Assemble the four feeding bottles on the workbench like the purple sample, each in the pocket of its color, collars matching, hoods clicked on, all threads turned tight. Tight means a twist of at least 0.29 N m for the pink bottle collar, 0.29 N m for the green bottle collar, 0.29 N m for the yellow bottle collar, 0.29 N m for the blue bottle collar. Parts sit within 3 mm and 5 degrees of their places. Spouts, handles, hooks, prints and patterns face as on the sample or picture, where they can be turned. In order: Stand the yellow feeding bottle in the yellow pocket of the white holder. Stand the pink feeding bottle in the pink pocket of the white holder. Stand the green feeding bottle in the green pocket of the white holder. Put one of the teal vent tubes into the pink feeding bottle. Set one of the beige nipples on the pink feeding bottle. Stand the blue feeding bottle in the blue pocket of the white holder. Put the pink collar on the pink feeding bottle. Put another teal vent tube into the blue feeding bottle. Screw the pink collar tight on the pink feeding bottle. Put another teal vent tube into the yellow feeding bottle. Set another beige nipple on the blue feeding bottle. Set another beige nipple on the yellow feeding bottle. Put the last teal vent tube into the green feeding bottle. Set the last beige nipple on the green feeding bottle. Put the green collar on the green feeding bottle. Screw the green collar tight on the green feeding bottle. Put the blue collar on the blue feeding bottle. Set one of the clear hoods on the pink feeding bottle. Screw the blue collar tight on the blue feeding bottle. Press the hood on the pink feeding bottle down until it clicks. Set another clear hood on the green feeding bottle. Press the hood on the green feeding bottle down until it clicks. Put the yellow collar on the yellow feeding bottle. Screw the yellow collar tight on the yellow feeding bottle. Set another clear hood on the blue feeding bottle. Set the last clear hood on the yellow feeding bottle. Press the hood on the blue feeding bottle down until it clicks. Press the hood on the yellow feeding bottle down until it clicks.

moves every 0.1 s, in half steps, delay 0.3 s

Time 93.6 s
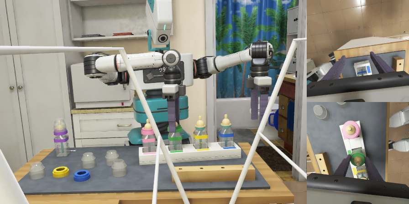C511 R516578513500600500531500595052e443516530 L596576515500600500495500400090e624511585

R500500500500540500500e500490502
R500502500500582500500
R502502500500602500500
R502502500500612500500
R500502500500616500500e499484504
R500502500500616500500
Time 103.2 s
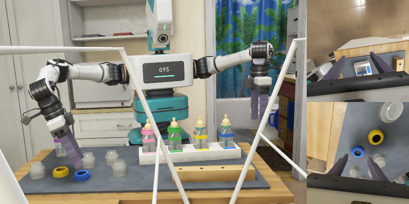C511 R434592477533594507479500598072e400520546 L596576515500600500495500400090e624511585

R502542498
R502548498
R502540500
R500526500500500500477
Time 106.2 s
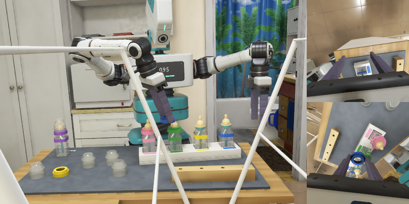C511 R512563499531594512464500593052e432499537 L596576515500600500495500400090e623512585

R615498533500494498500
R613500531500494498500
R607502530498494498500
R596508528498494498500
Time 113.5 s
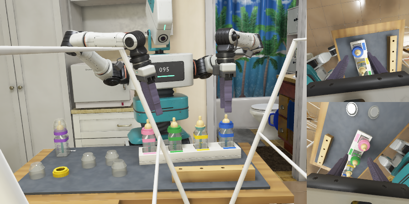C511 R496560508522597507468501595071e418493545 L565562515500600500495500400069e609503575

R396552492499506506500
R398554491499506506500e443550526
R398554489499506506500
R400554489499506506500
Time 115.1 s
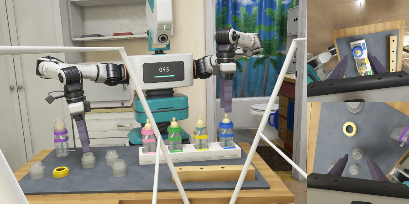C511 R434589503512599503480500598071e384517563 L565562515500600500495500400069e609503575

R502546498 L502538502
R502554500 L502550502e508516499
R500544500 L500552500e508516499
R500528500500500500486e499516496 L500546500e506518497
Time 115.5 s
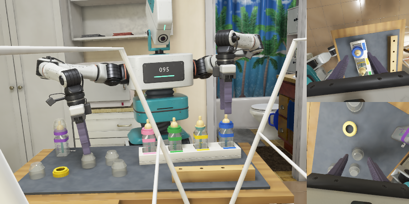C511 R435592503512599503480500598071e385518563 L565564515500600500495500400069e610504575

R500514500 L500532500e504514497
R500506500500500500478 L502520500500500500480
L500510500
L500506500
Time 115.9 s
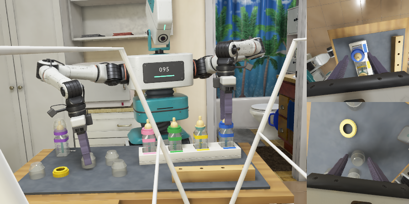C511 R435601502512599503479500598071e385521561 L565575515500600500495500400069e611508574

hold
hold
hold
hold
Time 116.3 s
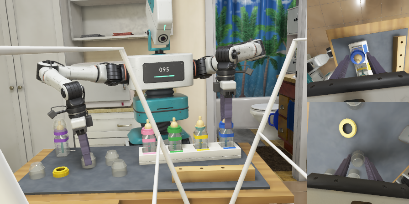C511 R435602503512599503479500598049e385521561 L565578515500600500495500400052e612509574

R504488499 L500502500
R510472501
R525448505 L500504500
R541430507
R560422508
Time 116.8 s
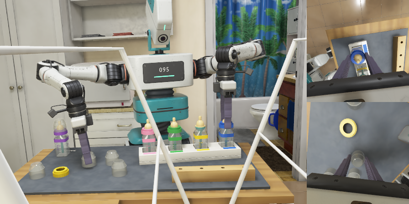C511 R436600502512599503479500598049e385521561 L565578515500600500495500400051e612509574

R572422511
R582428513
R589432515e544456468
R589434515e548452469
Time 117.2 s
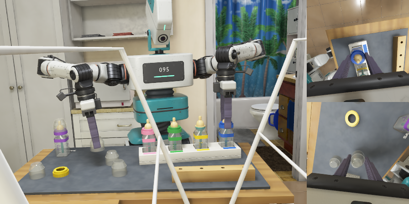C511 R446585504512599503479500598049e388516559 L565578515500600500495500400051e612510574

R588434513e553454471
R588436513e557456472
R588438513
R586456513
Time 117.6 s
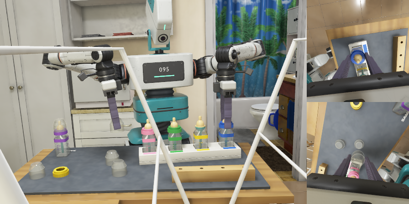C511 R465569507511599503479500598049e397507553 L565578515500600500495500400051e612509574

R580478514
R558500509
R533514504
R514512500
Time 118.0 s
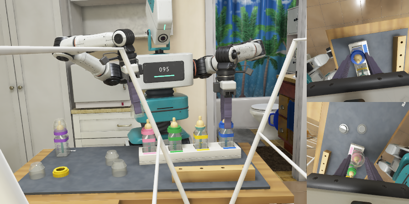C511 R484558510511599503479500598049e410498547 L565578515500600500495500400051e612509574

hold
hold
R500512500 L500504500500534500496
R502526502 L500504500500568500500
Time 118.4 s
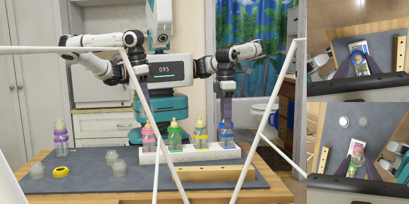C511 R491560511512599503479500598049e416497544 L565578515500600500495500400051e612509574

R502542502 L500504500500588500500e502508500
R502548500 L500504500500596500500
R500540500 L500504500500600500500
R500526500 L500504500500602500500e502510498
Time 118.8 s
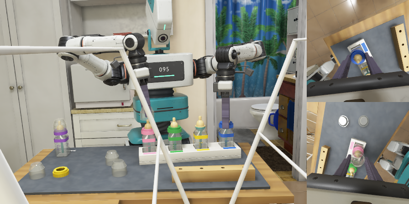C511 R491563512512599503479500598049e416498544 L565578515500600500463500407051e612511574

R500518500 L500504500500602500500
R500514500500500500515 L500504500500602500500
R500508498 L500504500502600500500e502508500
R500504498 L500504500500600500500
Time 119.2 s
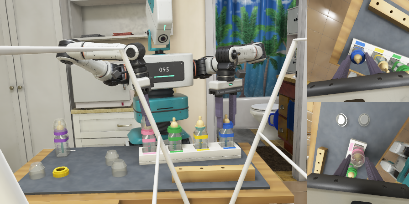C511 R491571512512599503479500598051e416501542 L565578515500600500410500457051e612513574

L500504500500594500500
L500504500500580500500
L500504500500548500500
hold
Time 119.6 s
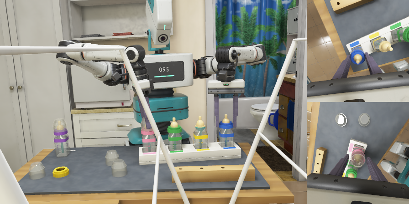C511 R491573512512599503479500598066e415502542 L565578515500600500407500538051e613515573

hold
hold
R502482500 L500504500500500500511
R502466500 L500504500500492500500e498492500
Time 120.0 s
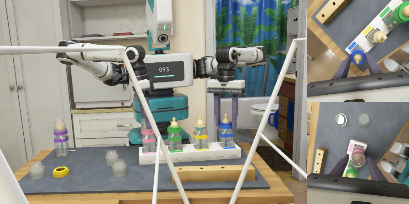C511 R491573512512599503479500598066e415502542 L565578515500600500417500556051e613516573

R504458501 L500502500500460500500e498490500
R508460503500500500460 L500502500500424500500
R510474501500500500460 L500502500500400500500
R508488501500500500460 L500500500500388500500e496488501
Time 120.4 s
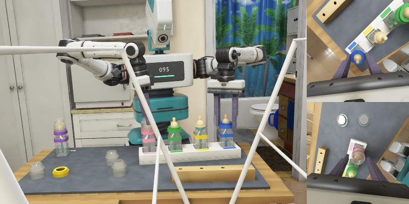C511 R492567512512599503479500598066e416500543 L565578515500600500411500545051e613515573

R504496501500500500460 L500498500500384500500
R502500500500500500476 L500496500500382500500e496482503
R500506500 L500498500500382500500
R500510500 L500500498500384500500
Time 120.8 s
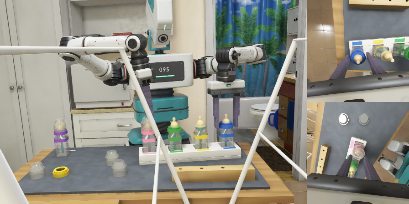C511 R493563512512599503479500598031e417498543 L565579515500600500403500477062e613514573

R500510500e500496502 L498502500500384500500e496488501
R500510500 L500500500500382500500
R498514500 L500498500500382500500
R498518500 L500502500500384500500e496484503
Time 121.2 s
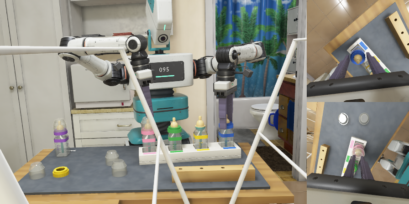C511 R493564512512599503479500598018e418498543 L565579515500600500457500410062e612512574

R500520500 L500502500500384500500
R498524500 L500500498500382500500
R498526500 L500502498502382500500e492486501
R498528500 L502500498502384500500
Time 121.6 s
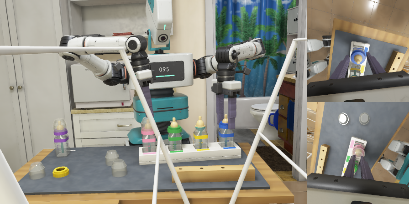C511 R493564512512599502479501598018e418497543 L565578515500600499553499415062e611507574

L499500496500384500500e493480505
R500528500 L499502496500384500500
L500500498500384500500
L502500498500382500500e493480505
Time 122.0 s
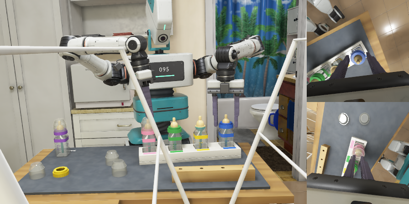C511 R493564512512599502479501598018e417498543 L565578515500600500597500477062e610505575

L500502498500382500500
L499502496500384500500e490478503
L499502496500384500500
L499500496500382500500e489478506
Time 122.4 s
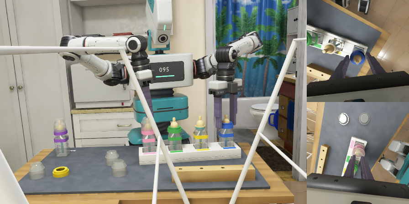C511 R493564512512599502479501598018e418498543 L565578515501600500579500561062e609501575

L502502498500382502500
L500502498500386500500e487478506
L500502498500394500500
L499500496500408500486
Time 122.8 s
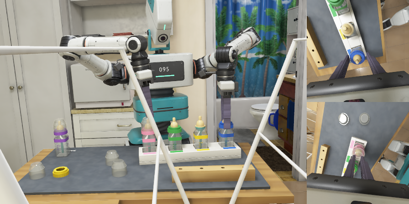C511 R493564512512599502479501598018e418498543 L565578515500600500502500600062e606497576

L502502498500444500500e490486503
L499502496500480500500
hold
hold
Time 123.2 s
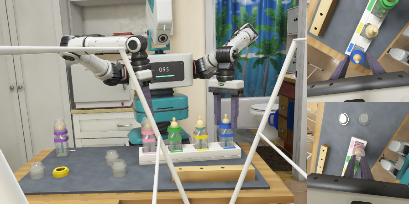C511 R494564512512599502479501598018e418498543 L565578515500600500432500574056e603492577

hold
L500502498500500500496
hold
hold
hold
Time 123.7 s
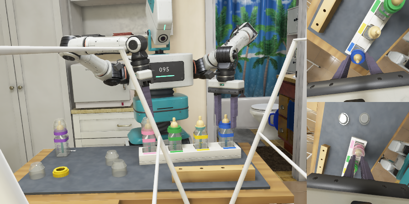C511 R494564512512599502479501598018e418498543 L565578515501600500431500573052e603492577

hold
L499502496
L499504494
hold
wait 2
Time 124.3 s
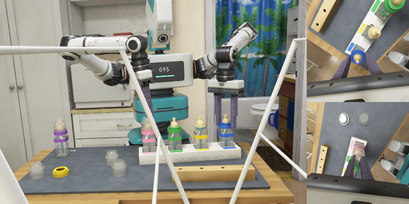C511 R494564512512599502479501598018e418498543 L565578515501600500431500573052e603492577

R498514500 L499504496500540502500
R496500499 L499504496500582502500
R490482489 L500504498500604502500e516520498
R479468477500500502540 L500504498500612500500
R460482459499500504540 L500504498500616500500
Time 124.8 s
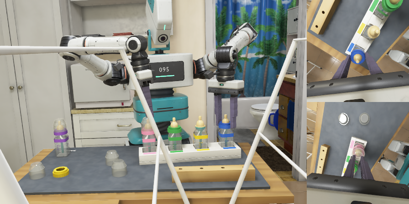C511 R493564512512599502479501598018e418498543 L565578515501600500441500580052e603493577

R448512442499500506540 L500504498500618500500e514520496
R441546435499500508540 L500504498500618502500
R441568437497500508520 L500504498500618502500e512520498
R444580441497500506500 L500504500500618500500
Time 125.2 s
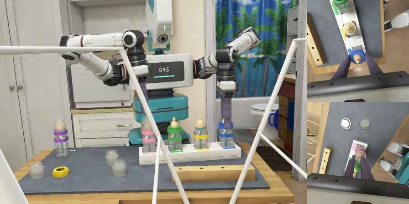C511 R487561505510600502479500598039e417498543 L565578515501600500529500596052e607498576

R446580443497500506500 L500504500500618500500
R451576446497500506500 L500504500500618500500e510518499
R455568451497500506500 L500504500500618502500
R467550464499500504500 L500504500500618500500e506516497
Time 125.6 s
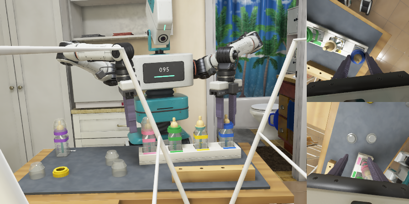C511 R474575492504600501479499598070e415506540 L565579515501600500593499537052e609503575

R481530478 L500504500500618500500
R492512489498500502500 L500504500500618500500e506516497
L502504500500618500500
L502504500500618500500e506514499
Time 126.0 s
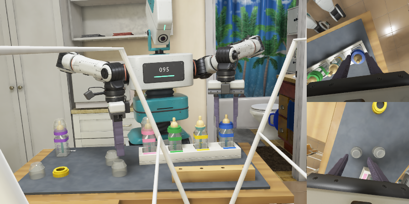C511 R466588483501600501479499598070e416511538 L565579515500600500592500461052e610506574

L500504500500618500500
R500502500 L500504498500618500500e504514497
L502504498500616500500
L502504498500616500500e504512499
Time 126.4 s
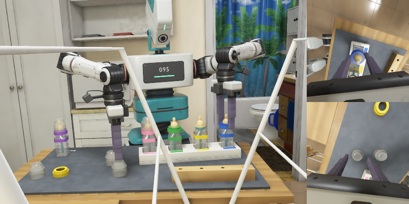C511 R465589482500600500479500598070e417512538 L565579515500600500527500404052e611509574

L502504498500618500500
R500500500 L502504498500618500500
L502504498500618500500e504510501
L502504498500616500500
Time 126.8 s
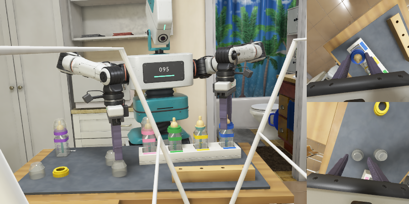C511 R465589482500600500479500598070e416512538 L565579515500600500442501418052e612512573

L500504498500614500500e502508500
L500504498500608500500
L500504498498594500500
L500504498498556500500
